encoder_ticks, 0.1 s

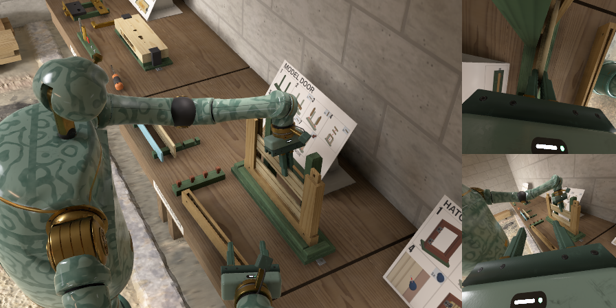R joints 13 63 17 110 -67 92 -82, 387 -295 420, 16 97 -16, 99 -17 -1, 54. L joints 72 15 -45 54 98 -115 -11, 626 149 191, 7 -27 -96, -97 -26 1, 7. Torso joints 367. Base. Camera 187 -1024 1323, 17 74 -65, 98 -22 0
2191,2761,2243,3300,1287,3090,1116,54,2863,2219,1541,2666,3165,742,1926,7,367,0,0,2048

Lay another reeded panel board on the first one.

2191,2761,2243,3301,1287,3090,1116,54,2840,2217,1540,2659,3133,779,1896,0,367,0,0,2048
